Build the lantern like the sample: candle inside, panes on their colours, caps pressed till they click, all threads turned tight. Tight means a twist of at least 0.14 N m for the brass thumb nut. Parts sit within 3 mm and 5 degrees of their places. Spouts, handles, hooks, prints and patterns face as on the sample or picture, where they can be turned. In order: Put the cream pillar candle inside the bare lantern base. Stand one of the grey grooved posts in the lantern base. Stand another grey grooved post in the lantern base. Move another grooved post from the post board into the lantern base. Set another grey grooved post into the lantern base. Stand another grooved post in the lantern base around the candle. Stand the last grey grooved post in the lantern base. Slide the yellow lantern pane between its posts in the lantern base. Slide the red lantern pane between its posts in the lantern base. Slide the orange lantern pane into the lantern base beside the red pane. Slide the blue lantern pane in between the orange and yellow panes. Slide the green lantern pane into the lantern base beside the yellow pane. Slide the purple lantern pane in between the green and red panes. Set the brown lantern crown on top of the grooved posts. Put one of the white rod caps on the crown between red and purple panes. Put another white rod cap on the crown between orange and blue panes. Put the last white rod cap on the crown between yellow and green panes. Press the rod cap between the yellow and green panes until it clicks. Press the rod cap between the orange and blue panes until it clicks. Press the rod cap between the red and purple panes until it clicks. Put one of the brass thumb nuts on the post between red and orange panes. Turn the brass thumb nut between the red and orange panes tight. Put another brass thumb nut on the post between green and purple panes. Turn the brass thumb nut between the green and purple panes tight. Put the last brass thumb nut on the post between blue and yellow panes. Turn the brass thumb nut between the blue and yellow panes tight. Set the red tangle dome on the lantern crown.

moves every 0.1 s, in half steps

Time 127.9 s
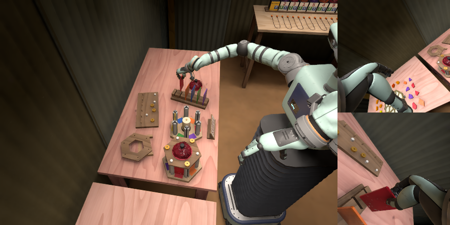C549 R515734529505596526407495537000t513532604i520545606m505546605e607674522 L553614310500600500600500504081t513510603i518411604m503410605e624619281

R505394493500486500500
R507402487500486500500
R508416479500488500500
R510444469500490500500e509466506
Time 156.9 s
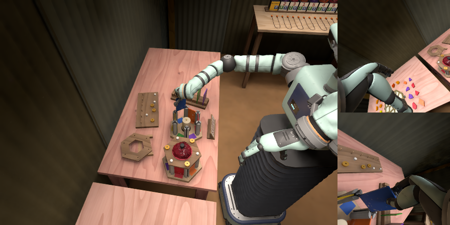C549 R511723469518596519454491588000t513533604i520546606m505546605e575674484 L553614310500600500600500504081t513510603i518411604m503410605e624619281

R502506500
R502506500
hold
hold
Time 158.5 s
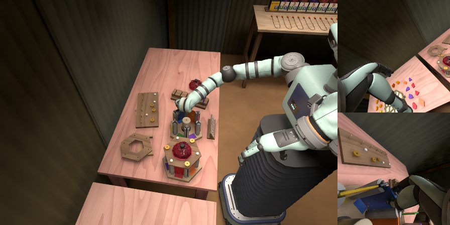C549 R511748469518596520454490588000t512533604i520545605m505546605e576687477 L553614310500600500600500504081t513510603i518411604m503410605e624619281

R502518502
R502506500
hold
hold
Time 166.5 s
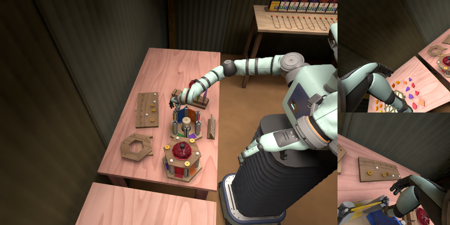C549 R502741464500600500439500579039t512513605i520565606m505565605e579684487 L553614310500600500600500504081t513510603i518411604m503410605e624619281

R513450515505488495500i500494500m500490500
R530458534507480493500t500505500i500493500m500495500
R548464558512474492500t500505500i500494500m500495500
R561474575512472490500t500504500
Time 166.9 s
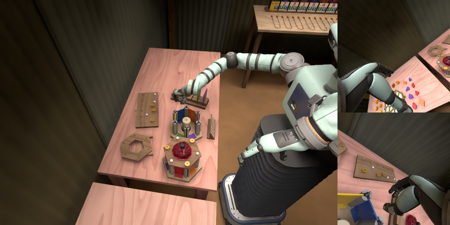C549 R510731473504600508426498567023t513521605i520557606m505556605e583679498 L553614310500600500600500504081t513510603i518411604m503410605e624619281

R568486582512474490500t500502499i500497499m500498499
R571496585512478492500t501507499i499495499m500496499
R571502585509482494500t500501500i500499500m501500500
R572506583507484495500m500500501
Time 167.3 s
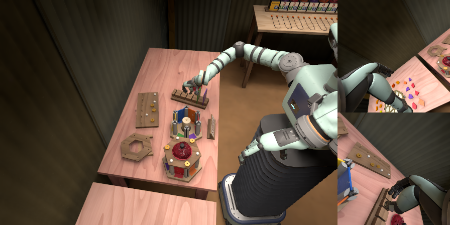C549 R525731492507598517416497554016t513525604i520553605m506554605e598674516 L553614310500600500600500504081t513510603i518411604m503410605e624619281

R570510582507484495500
R570516582507484495500i500501500m500501500
R568524580507486497500
R558536568507490497500e556474529
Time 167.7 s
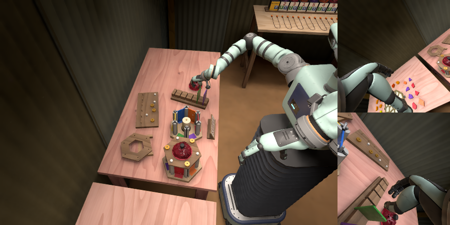C549 R540736510507597523410496544018t513524604i520554606m506555605e615668528 L553614310500600500600500504081t513510603i518411604m503410605e624619281

R545544551505492497500
R527540532502496498500
R512530512502498500500
R504518501
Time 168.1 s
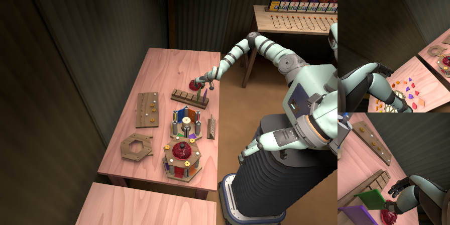C549 R545744516507596525409496541018t513524605i520554606m506555605e620667530 L553614311500600500600500504081t513510603i518411604m503410605e623619282

hold
hold
hold
hold
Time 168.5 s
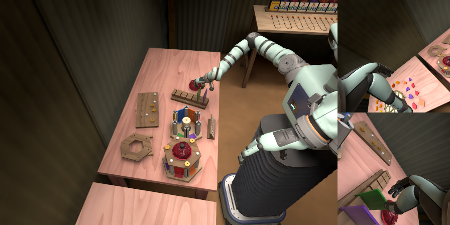C549 R545744515507596525409496541018t513524605i520554606m506555605e620668530 L553614310500600500600500504081t513510603i518411604m503410605e623619281

hold
hold
R498498498
hold
R502496498
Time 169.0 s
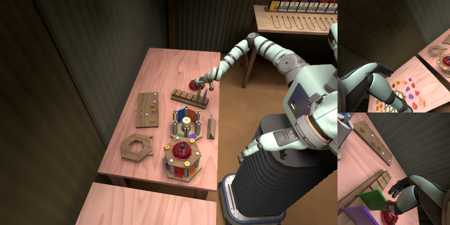C549 R544745515507596525409496541018t513524605i520554606m506555605e619668530 L553614310500600500600500504081t513510603i518411604m503410605e623619282

hold
hold
R502504500
R502512498
R502522498
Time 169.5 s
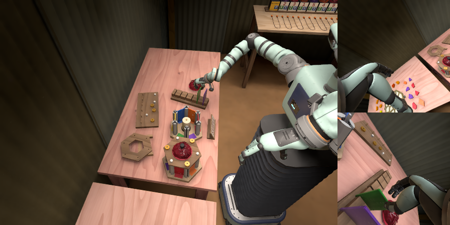C549 R545746515507596525409496541018t513524605i520554606m506555605e619669529 L553614310500600500600500504081t513510603i518411604m503410605e623619281

R502528500t500503500i500496500m500497500
R502522500t500505500i500494500m500495500
R502514498t500505500i500494500m500495500
R502508498t500505500i500494500m500495500
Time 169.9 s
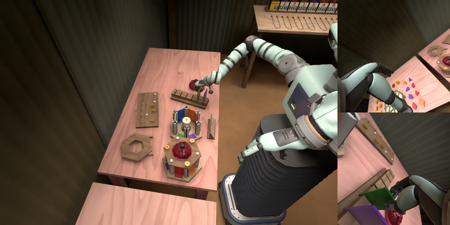C549 R545751515507596525409496541010t513528605i520550606m506551605e619673529 L553614311500600500600500504081t513510603i518411604m503410605e623619282

Rt500505500i500494500m500495500
Rt500505500i500493500m500495500
Rt500505500m500495500
Rt500502500i499497499m500499500
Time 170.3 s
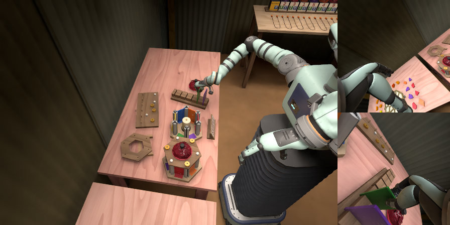C549 R545752515507596525409496541002t513531605i521544606m506546606e618673529 L553614310500600500600500504081t513510603i518411604m503410605e623619282

Rt500507497i499496498m499498498
Rt501513495i499495498m499497498
Rt502516494i499495498m499496497
R502494500t502515495
R502484498t501514495i498495498m500497498
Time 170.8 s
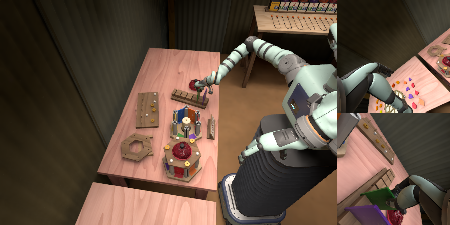C549 R545752515507596525409496541000t513531605i520543606m505544604e618673529 L553614311500600500600500504081t513510603i518411604m503410605e623619282

R502468498
R502450498500498500500
R502434498500494500500
R502420498500486500500
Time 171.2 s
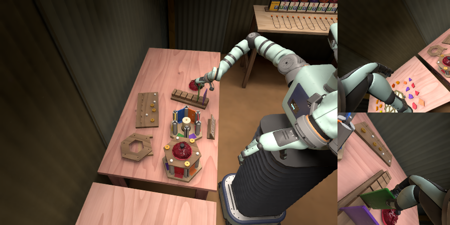C549 R545742515507596525408496539000t512531605i520542605m505545604e620667530 L553614311500600500600500504081t513510603i518411604m503410605e623619281

R502412498500476500500
R501400496500470500500
R501392494500466500500
R500398490500466502500
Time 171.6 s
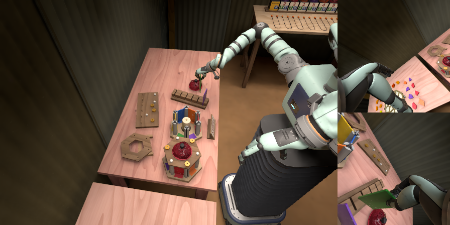C549 R544721514501596527402496519000t511531605i520542605m505545604e628652532 L553614311500600500600500504081t513510603i518411604m503410605e623619282

R497410485500468502500t504514495i499497498m500495498
R490436476500474500500
R484462464500478500500
R476480445498478500500
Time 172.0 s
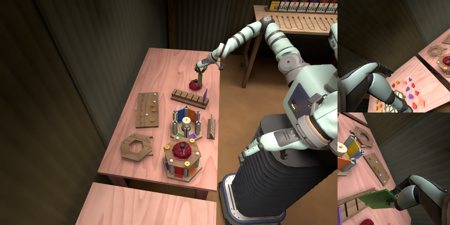C549 R543708510495596527400495500000t512531605i519542605m506545605e631646531 L553614310500600500600500504081t513510603i518411604m503410605e623619282

R469488427498474500500
R464490412500470500500e445528490
R461488403500468502500
R460488401500466502500
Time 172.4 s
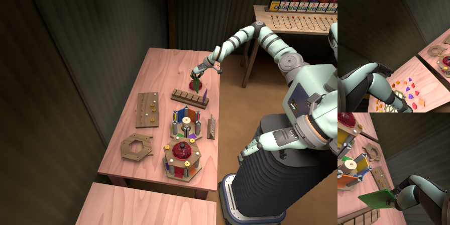C549 R535706493490596525402496479000t512531605i519542605m506545605e620652529 L553614311500600500600500504081t513510603i518411604m503410605e624619281

R460490401500466502500
R460492401500466502500
R460494401498464502500
R461498403498464502500
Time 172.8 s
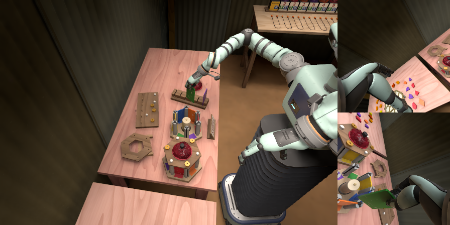C549 R525705471484596521411495455000t512531605i519542605m506545605e605660522 L553614310500600500600500504081t513510603i518411604m503410605e624619281

R461500405500464502500
R462506409500462502500
R465514414498462502500
R469524425498464502500
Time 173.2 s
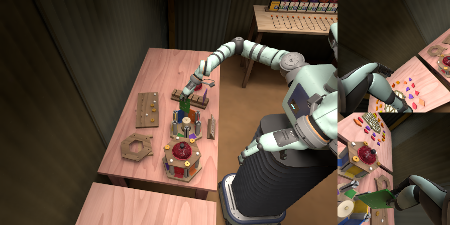C549 R515707448478596514430494429000t512531605i519542605m506545605e591666511 L553614310500600500600500504081t513510603i518411604m503410605e624619281

R475534436500466502500t505514495
R483540460500472502500
R494540480498480502500
R499534494498490502500
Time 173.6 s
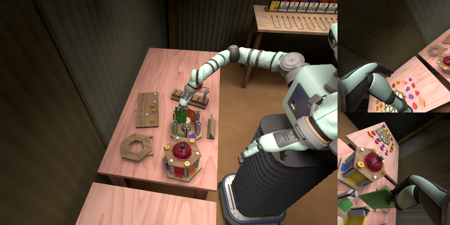C549 R510715438475596509446494416000t513531605i520542605m506545605e586673504 L553614310500600500600500504081t513510603i518411604m503410605e624619281

R502526500500496500500
R504514503
hold
hold
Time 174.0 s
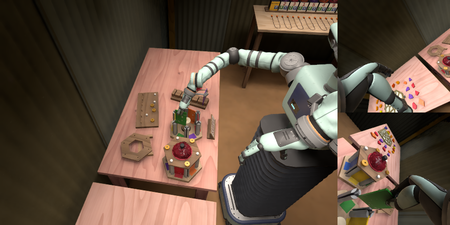C549 R510720438475596508448494415000t513531605i520542606m506545605e586675503 L553614310500600500600500504081t513510603i518411604m503410605e624619281

hold
R502496500500504500500
R502498500500510500500
R502500500500518500500
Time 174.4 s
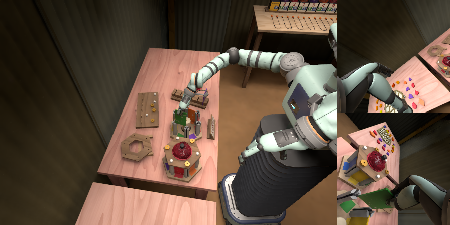C549 R510720438475596509445494417000t513531605i520542606m506545605e586675503 L553614310500600500600500504081t513510603i518411604m503410605e624619281

R502500500502522498500
R502500500502518498500
R502500498500512500500
R502498500500506500500
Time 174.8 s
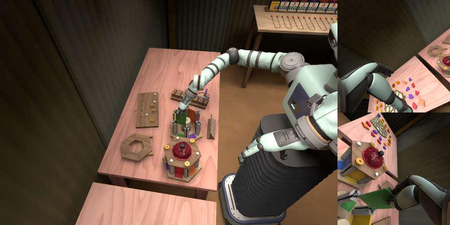C549 R510720438477597513435495424000t513531605i520543606m506545605e585675502 L553614310500600500600500504081t513510603i518411604m503410605e624619281

hold
hold
hold
R502496500
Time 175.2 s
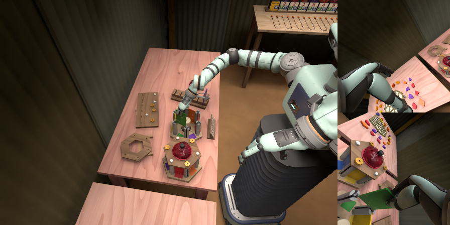C549 R510720438478597514434495425000t513531605i520543606m506545605e585675502 L553614310500600500600500504081t513510603i518411604m503410605e624619281

R502498500500498500500
R502500500500496500500
R502504500500496500500
R502506500i500497499
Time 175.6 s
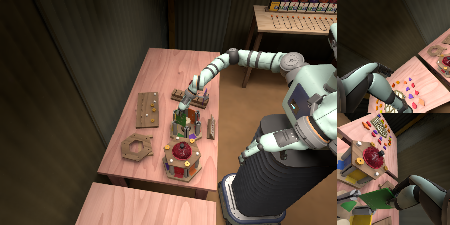C549 R510721438478597513435495424000t513531605i520543606m506545605e585676502 L553614310500600500600500504081t513510603i518411604m503410605e624619281

R504506503
R504506503
R502506500
R502506500
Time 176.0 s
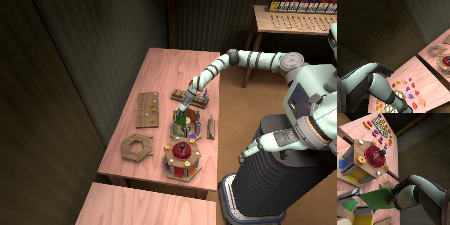C549 R510723438478597513436495424000t513531605i521543606m506545605e585677502 L553614310500600500600500504081t513510603i518411604m503410605e624619281

hold
hold
hold
R502508500498498500500
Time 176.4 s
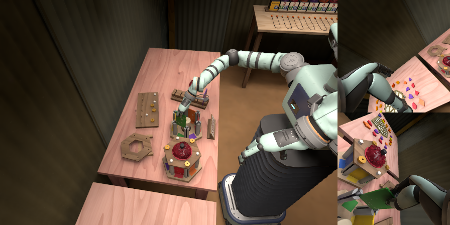C549 R510724438478597513436495424000t513531605i521543606m506545605e585677502 L553614310500600500600500504081t513510603i518411604m503410605e624619281

R504524501
R504540501
R502556500
R502572500
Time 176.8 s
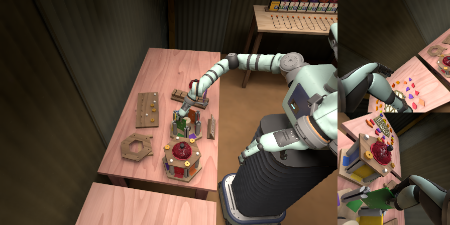C549 R510735438478597512436495423000t513531605i521543606m506545605e586682501 L553614310500600500600500504081t513510603i518411604m503410605e624619281

R502580500
R502568502
R504550501t503515494
R504530501
